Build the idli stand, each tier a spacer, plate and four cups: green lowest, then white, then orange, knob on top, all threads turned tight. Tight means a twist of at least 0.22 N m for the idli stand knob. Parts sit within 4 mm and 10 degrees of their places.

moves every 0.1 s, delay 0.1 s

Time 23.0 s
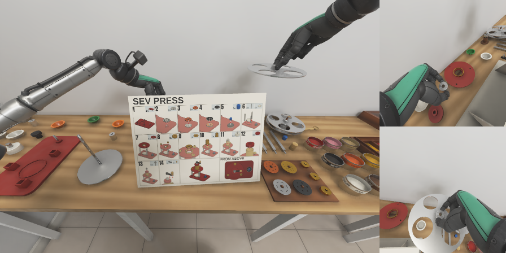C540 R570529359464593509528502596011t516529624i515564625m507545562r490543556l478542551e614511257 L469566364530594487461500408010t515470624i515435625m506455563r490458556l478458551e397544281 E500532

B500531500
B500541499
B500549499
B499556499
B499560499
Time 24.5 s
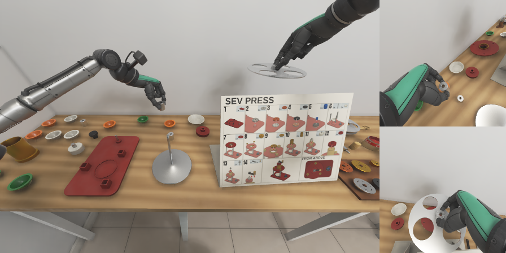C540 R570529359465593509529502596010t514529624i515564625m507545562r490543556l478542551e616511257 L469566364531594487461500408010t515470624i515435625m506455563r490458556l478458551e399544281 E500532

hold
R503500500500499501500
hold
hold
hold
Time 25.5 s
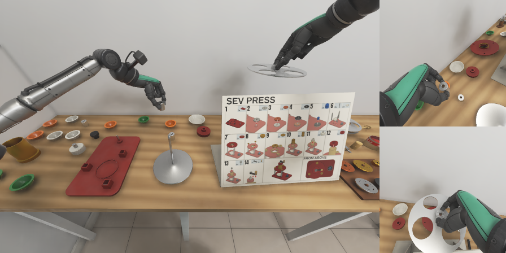C540 R570529359464593508528502596010t516529624i515564625m507545562r490543556l478542551e615511257 L469565363530594487461500408010t515470624i515435625m506455563r490458556l478458551e397544281 E500532

L505482462500504500500
L509489451500505500500
L511496445500505500500
L512501447499505500500e482498480
L511503454499505500500
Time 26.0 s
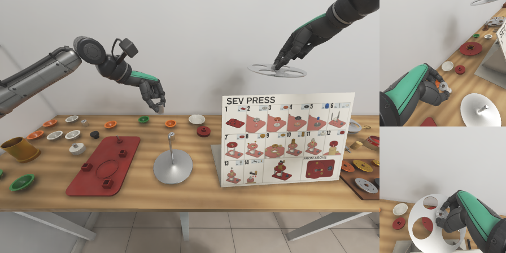C540 R570529359464593508528502596010t516529624i515564625m507545562r490543556l478542551e615511257 L472558343529595486455501411010t515470624i515435625m506455563r490458556l478458551e389543274 E500532

L508504465499504500500
Rt500510497 L505504476499503500500
L502502487
hold
L500500499
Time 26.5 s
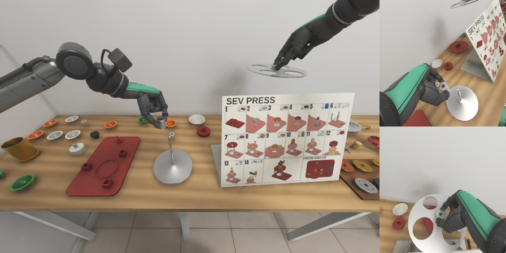C540 R570529359464593508528502596010t515529624i515564625m507545562r490543556l478542551e615511257 L476560327528595484450500413010t515470624i515435625m506455563r490458556l478458551e384543267 E500532

hold
hold
hold
L507500493
L514502486
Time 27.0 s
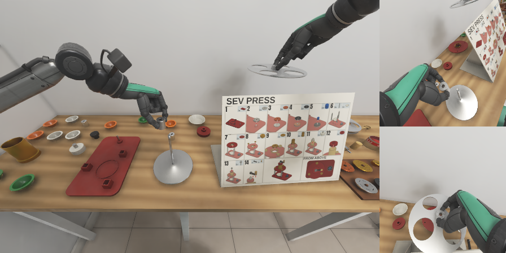C540 R570529359464593509528502596010t514529624i515564625m507545562r490543556l478542551e615511257 L476560327528594483450500413010t515470624i515435625m506455563r490458556l478458551e384543267 E500532

L516504484
L513505487501500499500
L507503492
Rt502510498 L502501497500500500500
hold
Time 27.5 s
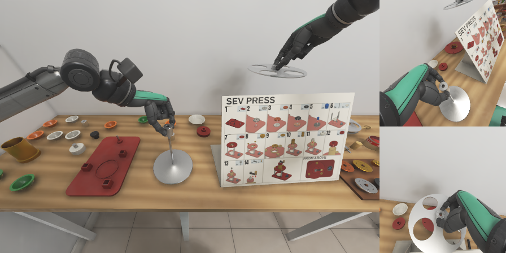C540 R570529359464593509528502596010t514529624i515564625m507545562r490543556l478542551e615511257 L482562321529594484450501413010t515470624i515435625m506455563r490458556l478458551e385543268 E500532

hold
hold
L500502500
L500504500
L500506499
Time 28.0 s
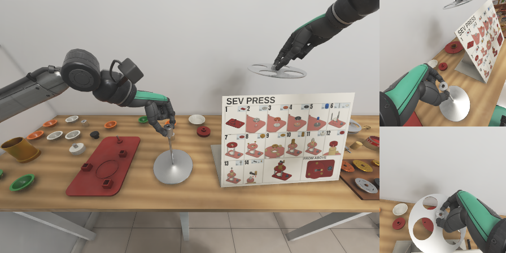C540 R570529359464593509528502596010t515529624i515564625m507545562r490543556l478542551e615511257 L482562321529594484450500413010t515470624i515435625m506455563r490458556l478458551e385543268 E500532

L500506499
L500505499
L500503500
hold
hold
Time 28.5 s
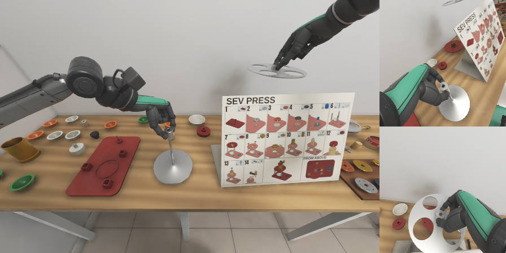C540 R570529359464593509528502596010t515529624i515564625m507545562r490543556l478542551e615511257 L483565321529594484450500413010t515470624i515435625m506455563r490458556l478458551e385544268 E500532

hold
Rt503511497 L500509499
L500518499
L499525500
L500525500
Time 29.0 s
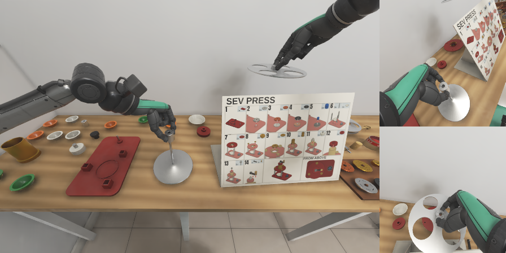C540 R570529359464593509528502596010t516529624i515564625m507545562r490543556l478542551e615511257 L482569321529594484450500413010t515470624i515435625m506455563r490458556l478458551e384546267 E500532

L500526500
L500526499e498505496
L500526499e498504496
L500525499
L500525500
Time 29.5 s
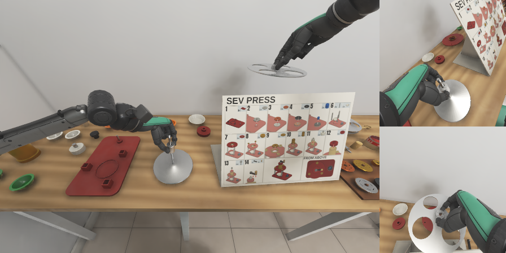C540 R570529359464593508528502596010t516529624i515564625m507545562r490543556l478542551e615511257 L482582321529594484450500413010t515470624i515435625m506455563r490458556l478458551e383549265 E500532

L499526500
L500526499
L500525500
L500522500
L500517500
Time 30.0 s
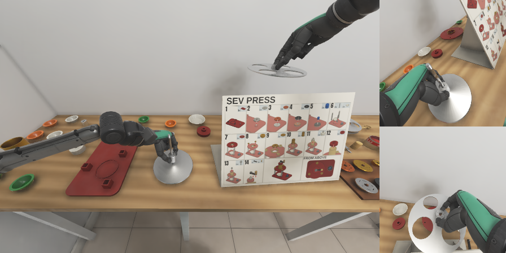C540 R570529359464593509528502596010t516529624i515564625m507545562r490543556l478542551e615511257 L482596321528594484450500413010t515470624i515435625m506455563r490458556l478458551e383554263 E500532

Rt500510497 L500509499
hold
hold
R498489499500499500500 Lt500493498i501507498r500499500
R495477498500498500500 Lt500498499i500502499r500499500
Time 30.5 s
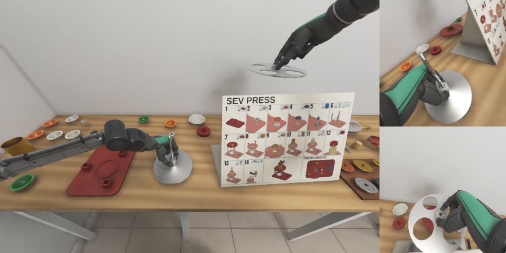C540 R570529359464593509528502596010t515529624i515564625m507545562r490543556l478542551e615511257 L482601321529594484450500413010t515470624i515435625m506455563r490458556l478458551e384555263 E500532

R485467493500496500500 Lt500501500i500499500r500501500
R473466488500493500500 Lt500501500i500499500r500501500
R459471484500489500500e489485505 Lt500502500i500498500
R449481481500487500500e489486505 L499498500t500502500i500498500
R444493479500485500500t503510498e490490506 L500491500t500506500i500494500m500500502r500500501l500501501
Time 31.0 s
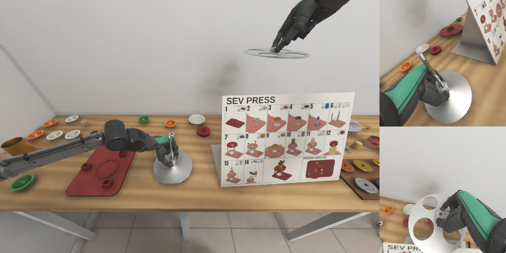C540 R559515355463593505518502598010t515529624i515564625m507545562r490543556l478542551e610506260 L482601321528595484450500413013t515472624i515433625m506455563r490458556l478458551e384555263 E500532

R442502479500484500500e491495508 L500483500t500511500i500489500m500501505r500502503l500500503
R443509480500483500500e492498510 L499478501t500515500i500485500m500502507r500501506l501502505
R444516482500482500500e491499512 L496478501500501501500t500515500i500486500m500501507l501501503
R445522483500482501500e490500513 L488479502501503501500t500511500m500500506r500500503l501502504
R446526484500482501500 L479481503501504502500r500500502
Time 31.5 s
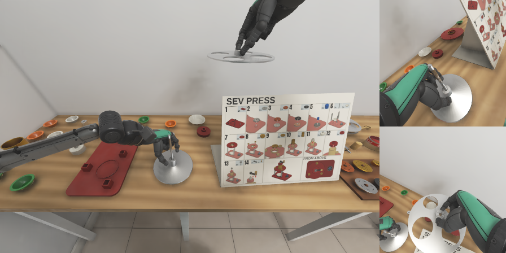C540 R530517345464593494489502599010t516529624i515564625m507545562r490543556l478542551e605503264 L482593321528595484450500414035t515487624i515418625m506457570r490460561l478460555e383553263 E500532

R448529484500482501500 L464483504502506503500r500500502l501501503
R449532485500482500500 L452486503502508503500m500500501r500500502l500500502
R451535485500482500500e484507520 L442490501502509503500r500500502
R453538485500483501500e483508520 L438494498503509504500r500500502
R457541486500484501500e484510519 L436498495503510504500
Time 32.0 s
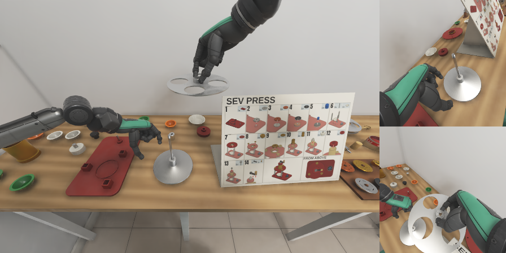C540 R503533336467593482457502590010t516529624i515564625m507545562r490543556l478542551e598505274 L462585322522596484440501420043t515494624i515414625m506456574r490460565l478461559e376546252 E500532

R462544488501485501500 L436500493503510504500
R470546490501488500500 L436502491503510504500
R479544493500491500500 L437504489504511504500
R488535495t500510497 L437505487504511503500
R495525497500498501500 L438506485503510503500
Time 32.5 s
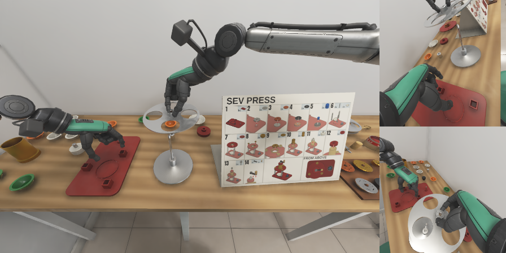C540 R485555329472593475437502577010t516529624i515564625m507545562r490543556l478542551e591512283 L428585318513598488427501432043t515494624i515414625m506456574r490460566l478461559e371538232 E500532

R499513499 L438507484503510503500
L438508484504511503500
L437509484504511503500
L438510483504510503500e500500491
L438510484504510503500
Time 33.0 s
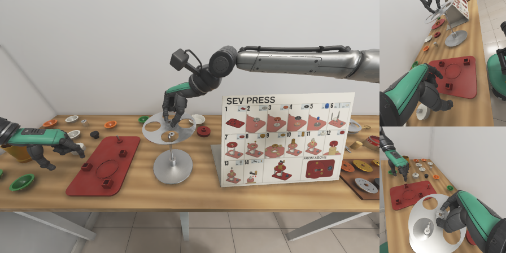C540 R484562329472592475435501576010t515529624i515564625m507545562r490543556l478542551e590515285 L395589310507600493416502446043t515494624i515414625m506456574r490460566l478461559e371532221 E500532

L439510485504510503500
L443511485503510502500
L449510488503509502500
L461508492502507502500
L473507495501505502500
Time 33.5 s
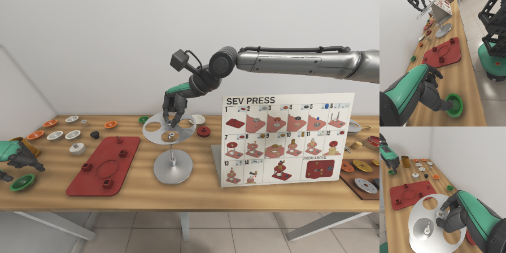C540 R484563329472593475435501576010t515529624i515564625m507545562r490543556l478542551e590515285 L365594303503600499408502461043t515494624i515414625m506456574r490460566l478461559e371534222 E500532

L486504497501503501500
hold
hold
hold
Rt502510497
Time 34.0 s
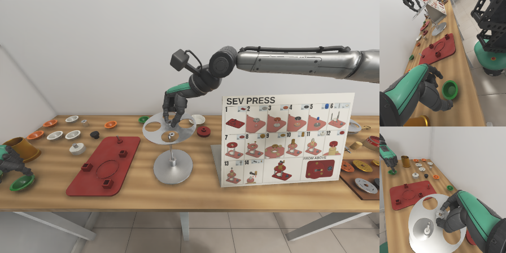C540 R484563329472593475435501576010t515529624i515564625m507545562r490543556l478542551e590515285 L357596301502600501406502466043t515494624i515414625m506456574r490460566l478461559e371535225 E500532

Lt500502501i501497501m500500505
Lt500507501i503491501m499498521
L500499500t500514500i506486500m498477542
Lt500515498i506487499m500445544
Lt500511498i506490498m501446529
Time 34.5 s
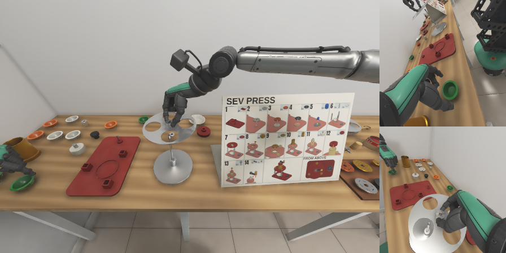C540 R484563329472593475435501576010t515529624i515564625m507545562r490543556l478542551e590515285 L357596301502600501406502465057t515501625i518405626m505454597r490460566l478461559e371535225 E500532

Lm502462510
Lm501482500
hold
R501499498 Li500499500
R501500490e504496496
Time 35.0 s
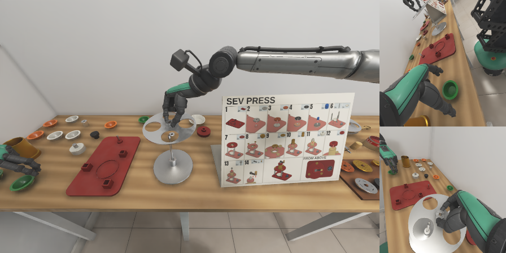C540 R484563329472593475435501576010t515529624i515564625m507545562r490543556l478542551e590515285 L357596302502600501406502465096t515512623i524395624m506395625r490460566l478461559e371535225 E500532

R501502481e504492494
R500503479500500499500
R500504482
R500503490
hold
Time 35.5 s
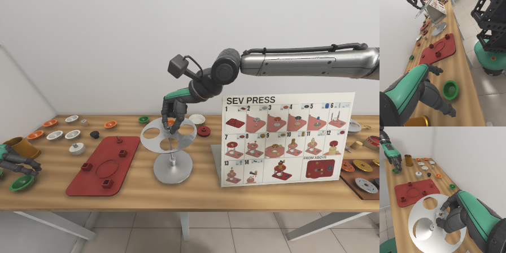C540 R484564321473593475435502576010t515529624i515564625m507545562r490543556l478542551e592512283 L357596302502600501406502465096t515512623i524394624m506394625r490460566l478461559e371535225 E500532

hold
hold
hold
R500500499
R500503499
